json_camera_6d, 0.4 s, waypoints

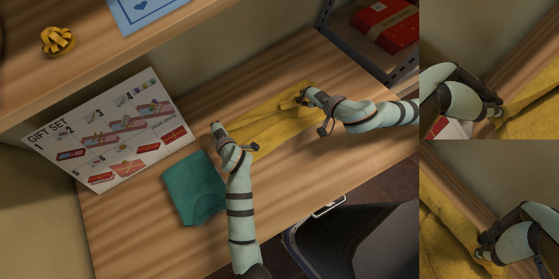R 322 -136 658, -4 0 100, -51 -86 -2, 0, tips 12 32 105, 18 42 105, 4 42 105. L 29 -31 682, -4 -1 100, 51 86 3, 0, tips 12 -34 105, 19 -43 106, 3 -41 106. Base. Camera 655, -17 -35 -92
{"right": {"position": [0.322, -0.136, 0.658], "rotation": [-0.862, 0.506, -0.032, -0.506, -0.862, -0.021], "gripper": 0.000, "thumb": [0.012, 0.032, 0.105], "index": [0.018, 0.042, 0.105], "middle": [0.004, 0.042, 0.105]}, "left": {"position": [0.029, -0.031, 0.682], "rotation": [0.862, -0.506, 0.030, 0.505, 0.863, 0.026], "gripper": 0.000, "thumb": [0.012, -0.034, 0.105], "index": [0.019, -0.043, 0.106], "middle": [0.003, -0.041, 0.106]}, "base": [0.000, 0.000, 0.000]}

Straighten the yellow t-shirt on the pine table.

{"right": {"position": [0.327, -0.129, 0.663], "rotation": [-0.861, 0.507, -0.033, -0.503, -0.860, -0.089], "gripper": 0.000, "thumb": [0.019, 0.073, 0.078], "index": [0.014, 0.013, 0.086], "middle": [0.005, 0.028, 0.096]}, "left": {"position": [0.033, -0.024, 0.685], "rotation": [0.860, -0.510, 0.033, 0.506, 0.858, 0.086], "gripper": 0.000, "thumb": [0.019, -0.076, 0.076], "index": [0.014, -0.013, 0.087], "middle": [0.005, -0.025, 0.095]}, "base": [0.000, 0.000, 0.000]}
